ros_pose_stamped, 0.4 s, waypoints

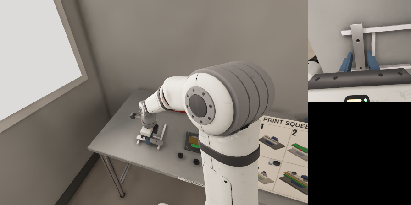R 406 290 25, 0 0 -100, 100 -7 0, 36. Camera 8 170 590, 78 18 -60, 23 -97 0
pose: {position: {x: 0.4062, y: 0.2901, z: 0.0253}, orientation: {x: 0.732, y: 0.681, z: -0.002, w: 0.000}}
gripper: {position: 0.0358}

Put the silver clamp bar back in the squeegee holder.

pose: {position: {x: 0.4062, y: 0.2901, z: 0.0253}, orientation: {x: 0.732, y: 0.681, z: -0.001, w: 0.000}}
gripper: {position: 0.0168}
